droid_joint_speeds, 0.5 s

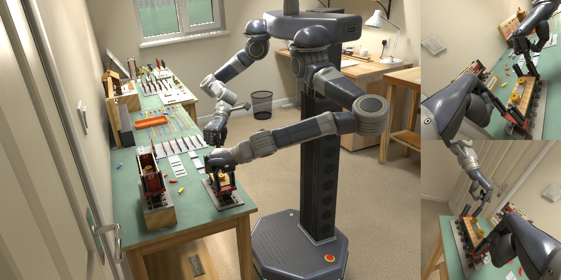R joints 31 52 -103 110 11 -46 55, 397 100 135, 19 33 -93, 66 65 37, 0, tips 21 44 81, 16 52 126, 6 44 74, -10 40 67, -22 38 59. L joints 88 70 -106 97 121 -37 -60, 452 256 135, 19 -31 -93, -68 64 -36, 0, tips 21 -44 81, 16 -55 126, 6 -44 74, -10 -40 66, -22 -39 60. Torso joints 616. Base. Camera 692 1175 719, -22 -87 -43, -95 29 -11

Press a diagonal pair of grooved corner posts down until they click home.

[-0.03, 0.08, 0.09, 0.11, 0.10, -0.12, -0.01, 1.00, 0.000, 0.000, 0.000, 0.002, -0.009, -0.004, 0.000, 0.000, 0.000, 0.000, 0.000, 0.000, 0.000, 0.000, 0.000, 0.04, 0.11, 0.06, 0.13, 0.00, -0.01, 0.13, 1.00, 0.000, 0.000, 0.000, 0.002, 0.012, -0.006, 0.000, 0.000, 0.000, 0.000, 0.000, 0.000, 0.000, 0.000, 0.000, 0.001, 0.000, 0.000, 0.000]
